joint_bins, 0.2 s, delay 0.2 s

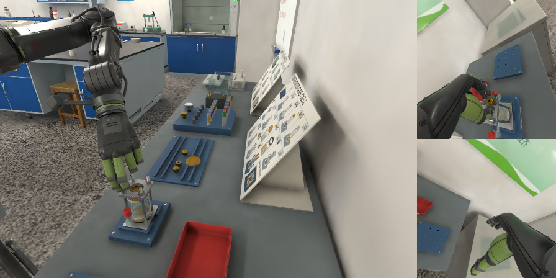R joints 117 37 -77 95 82 -98 56, 502 -148 423, 0 0 -100, 100 0 0, 96, tips 15 -12 123, 21 106 124, 4 106 125, -13 107 122, -28 104 102. L joints 123 69 -135 123 77 -32 13, 443 234 141, 13 2 -99, -72 69 -8, 25, tips 15 -27 124, 24 -67 125, 7 -67 125, -10 -40 66, -21 -39 59. Torso joints 452. Base. Camera 787 -55 467, -38 79 -48, 90 44 1

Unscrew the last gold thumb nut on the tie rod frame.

127 129 128 130 127 129 129 255 128 128 128 128 128 128 128 128 128 128 128 128 128 128 128 87 128 173 105 183 101 36 66 128 128 128 128 128 128 128 128 128 128 128 128 128 128 128 131 128 128 128
